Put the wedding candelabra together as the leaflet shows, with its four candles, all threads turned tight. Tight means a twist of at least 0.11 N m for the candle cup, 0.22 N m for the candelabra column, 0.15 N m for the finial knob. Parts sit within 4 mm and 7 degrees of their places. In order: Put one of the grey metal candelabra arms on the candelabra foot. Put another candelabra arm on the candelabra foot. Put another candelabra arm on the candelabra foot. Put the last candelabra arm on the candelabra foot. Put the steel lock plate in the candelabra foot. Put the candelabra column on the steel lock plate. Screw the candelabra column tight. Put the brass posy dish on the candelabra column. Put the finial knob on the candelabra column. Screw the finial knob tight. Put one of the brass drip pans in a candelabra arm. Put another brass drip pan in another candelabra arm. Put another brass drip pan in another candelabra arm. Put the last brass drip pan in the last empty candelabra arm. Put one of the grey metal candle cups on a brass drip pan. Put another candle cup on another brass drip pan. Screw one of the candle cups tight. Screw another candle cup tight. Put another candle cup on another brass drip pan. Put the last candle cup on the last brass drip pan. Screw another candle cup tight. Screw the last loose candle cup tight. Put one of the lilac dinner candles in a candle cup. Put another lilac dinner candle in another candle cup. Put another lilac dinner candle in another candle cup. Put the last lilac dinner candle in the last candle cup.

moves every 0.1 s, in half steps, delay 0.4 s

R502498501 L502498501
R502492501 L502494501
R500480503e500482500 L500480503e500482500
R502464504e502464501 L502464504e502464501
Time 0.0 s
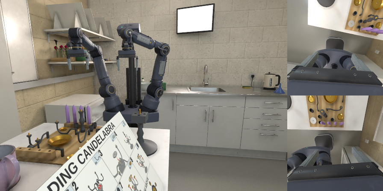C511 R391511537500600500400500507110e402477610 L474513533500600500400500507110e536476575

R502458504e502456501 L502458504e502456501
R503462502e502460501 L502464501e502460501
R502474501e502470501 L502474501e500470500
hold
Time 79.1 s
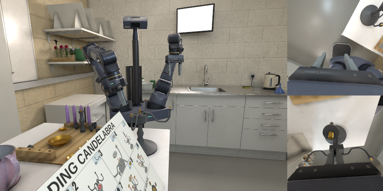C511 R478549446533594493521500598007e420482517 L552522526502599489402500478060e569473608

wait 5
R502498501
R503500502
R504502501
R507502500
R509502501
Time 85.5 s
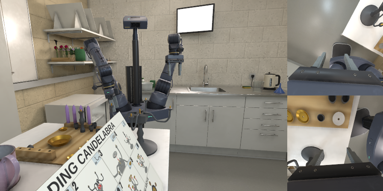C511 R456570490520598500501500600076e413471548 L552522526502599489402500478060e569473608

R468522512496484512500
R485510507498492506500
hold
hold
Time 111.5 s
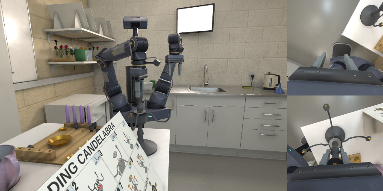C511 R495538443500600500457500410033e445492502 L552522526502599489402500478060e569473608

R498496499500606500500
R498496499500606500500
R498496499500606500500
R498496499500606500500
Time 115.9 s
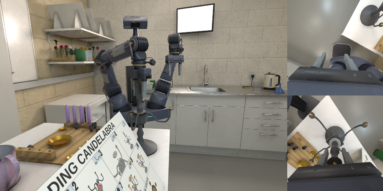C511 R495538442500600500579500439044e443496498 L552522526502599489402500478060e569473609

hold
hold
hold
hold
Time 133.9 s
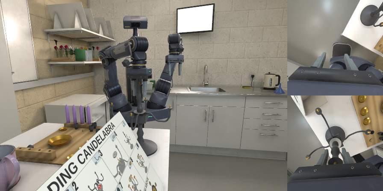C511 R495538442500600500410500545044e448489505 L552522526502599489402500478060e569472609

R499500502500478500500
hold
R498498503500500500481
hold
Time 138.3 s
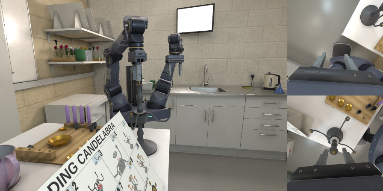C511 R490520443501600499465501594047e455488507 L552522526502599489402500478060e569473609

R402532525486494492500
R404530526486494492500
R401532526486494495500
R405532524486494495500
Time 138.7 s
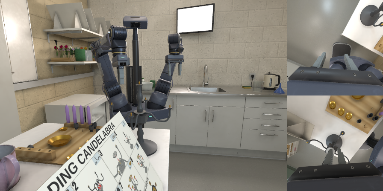C511 R471526448505599489462512592015e432477520 L552522526502599489402500478060e569473609

R408532524487494494500
R407536525487494494500
R407540525486494492500
R411544523486494492500
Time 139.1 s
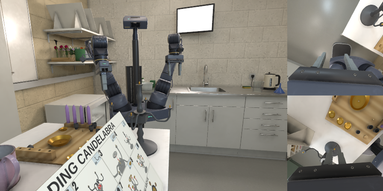C511 R449533453510597479458524588015e418472537 L552522526502599489402500478060e569473608

R415548521487494494500
R415556521487494494500
R419560522487494494500
R422562521487494494500
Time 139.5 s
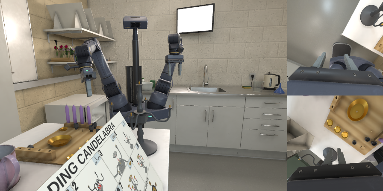C511 R429541458517594469456535583015e413470551 L551522526502599489402500478060e569473608

R425564521486494492500
R426566519486494492500
R425568521487494494500
R425566521487494494500
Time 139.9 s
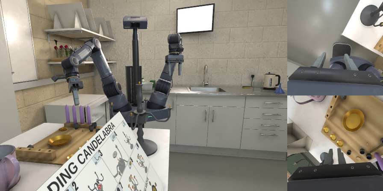C511 R411554462523589461455545577015e412470555 L551522526502599489402500478060e569473608

R427564520487494494500
R434558517487494494500
R448546515490494493500
R464530509493496495500
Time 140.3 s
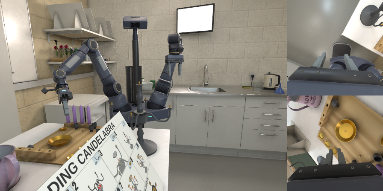C511 R395569466530584454455555570015e409472548 L551522526502599489402500478060e569473608

R481518506
R495506504
hold
hold
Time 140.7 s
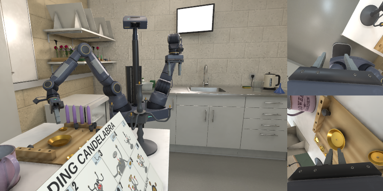C511 R381581469537578449455563564015e400479539 L551522526502599489402500478060e569473608

hold
hold
R503498502
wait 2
R502498501
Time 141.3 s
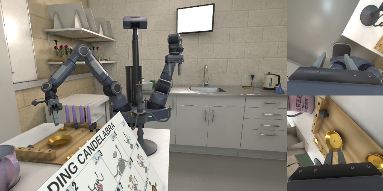C511 R380582469537577449455563563015e398481537 L551522526503599489402500478060e569473608

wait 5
R502504501
R500514500498498499500
R498530496
R496542495
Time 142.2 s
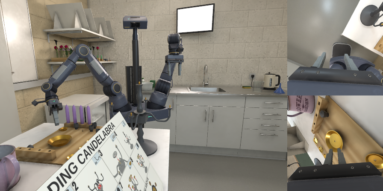C511 R380582469537577449455563563015e398481537 L551522526502599489402500478060e569473608

R501548496499500502500
R503548495
R509538491
R510528490
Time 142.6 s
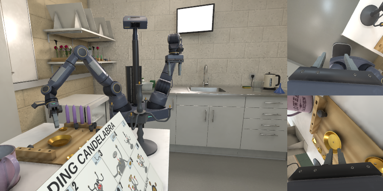C511 R380587468538577449455564562015e396483535 L551522526502599489402500478060e569473608

R510518490
R509512491
R505506496
hold
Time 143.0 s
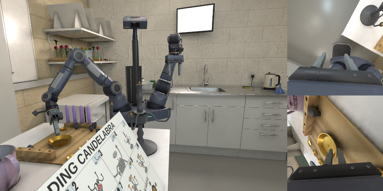C511 R381597467538577448455564562015e392489531 L551522526502599489402500478060e569473608

hold
R500498503500500500485
hold
hold
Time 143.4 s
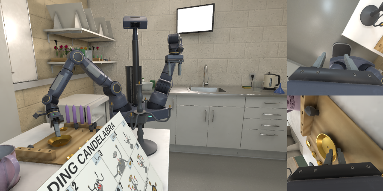C511 R382600465537577448455564562015e391491529 L551522526502599489402500478060e569473608

hold
hold
hold
hold
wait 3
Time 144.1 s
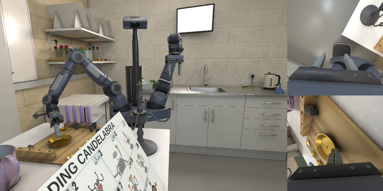C511 R382600465537577448455564562002e391491528 L551522526503599489402500478060e569473608

R500494503
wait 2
R502498501
hold
R502494501
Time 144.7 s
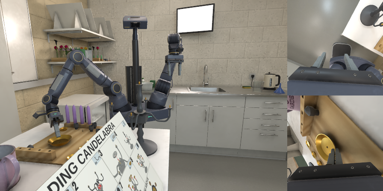C511 R382600465537577449454564562002e391491529 L551522526503599489402500478060e569473608

R500484503
R503470502
R514454500498496499500
R529438496498492499500
R546424490498488499500
R560416491500482500500
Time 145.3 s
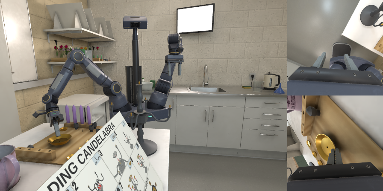C511 R382598465537577448454564562002e392490529 L551522526503599489402500478060e569473608

R567414488500480500500
R572410487498478499500
R572414487498478499500
R574418485500478500500
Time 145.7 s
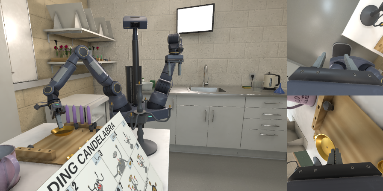C511 R389584463541577451450564559002e398483534 L551522526503599489402500478060e569473608

R576422485500480500500
R579422484498480499500
R584424485498480499500
R585428483498480499500
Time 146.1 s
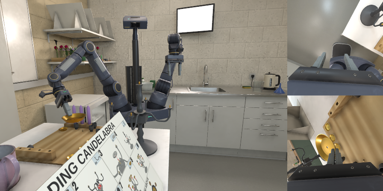C511 R404566460548577458441564550002e405476541 L551522526503599489402500478060e569473608

R586430482500478497500
R587430483500478497500
R586432485498480499500
R586430485498480499500
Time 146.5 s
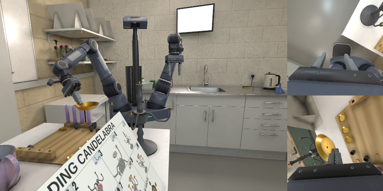C511 R422550457553577466434563541002e409473545 L551522526503599489402500478060e569473608

R585432483500480500500
R587432483500478500500
R585432483498478499500
R586430485500480497500
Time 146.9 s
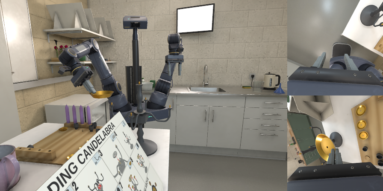C511 R441535453558577475429564529002e411472544 L551522526503599489402500478060e569473608

R586430485500480497500
R585432483498480499500
R579436484498480499500
R568444489500484497500
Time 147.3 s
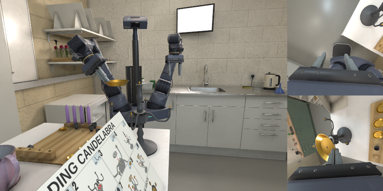C511 R459520449561578485424563518002e414474537 L552522526503599489402500478060e569473608

R551458494500488497500
R532472496498492499500
R513486499
hold
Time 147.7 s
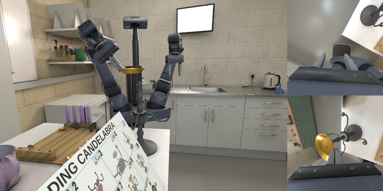C511 R477507445563577494423563506002e421477524 L552522526502599489402500478060e569473608

hold
hold
hold
R499500502
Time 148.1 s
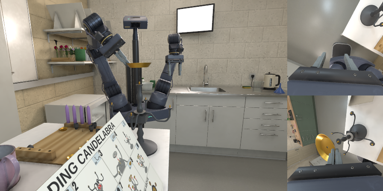C511 R483502444563577497423563503002e427480518 L552522526502599489402500478060e569473609

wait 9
R499510502
R499526502
R499538502503500500500
R498544503
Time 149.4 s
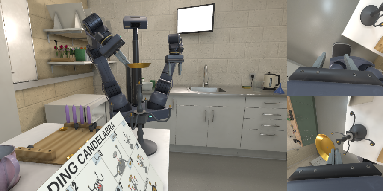C511 R483502444563577497423564502002e426480518 L552522526502599489402500478060e569473609

R498542503502500501500
R498530503
R499514502
hold
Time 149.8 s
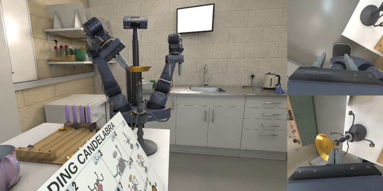C511 R483507443563577498423563503002e425479519 L552522526502599489402500478060e569473609

hold
hold
hold
hold
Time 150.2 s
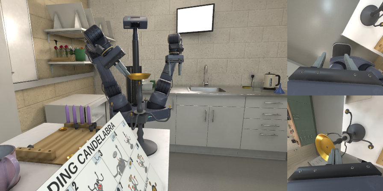C511 R482515443563578498422563503002e424479519 L552522526502599489402500478060e569473609

R500500503
R499502502
R499504502
R500506503
R499508504
R499508504
R499506502
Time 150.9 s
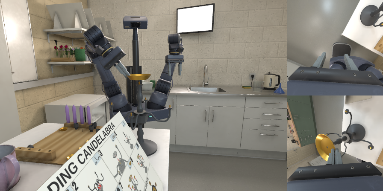C511 R482515443563578498422563503002e424479519 L552522526502599489402500478060e569473609

R499506502
R500508503
R500508503
R500498503500500500500
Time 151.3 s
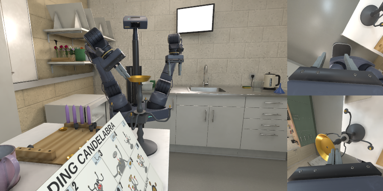C511 R482517443563578498422563504002e424479519 L552522526502599489402500478060e569473609

hold
hold
hold
hold
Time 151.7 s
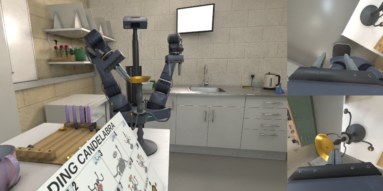C511 R482519443564577498423564503002e423479520 L551522526502599489402500478060e569473608

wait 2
R498498503499498502500
R498500503
R498504503
R498508503502500501500
R498510503
